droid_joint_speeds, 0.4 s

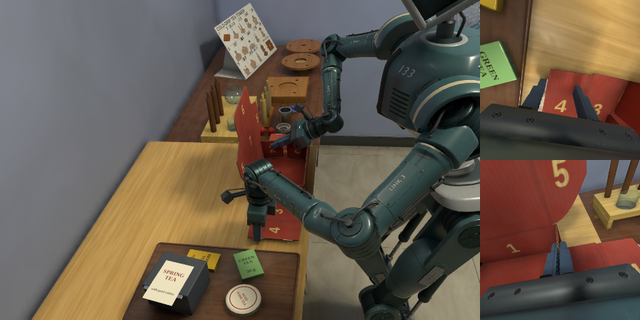R joints 62 54 -113 126 -19 -81 112, 443 -218 61, 90 -8 -43, -9 -100 0, 2. L joints 56 34 -70 91 62 -84 45, 491 145 22, 8 -8 -99, -12 -99 7, 51. Torso joints 406. Base. Camera 404 1023 878, 11 -81 -57, -99 -6 -10

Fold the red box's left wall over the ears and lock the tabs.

[0.00, 0.00, 0.00, 0.00, 0.00, 0.00, 0.00, 0.97, 0.19, -0.08, 0.10, 0.16, 0.12, -0.30, 0.17, 0.55, 0.000, 0.000, 0.000, 0.000]
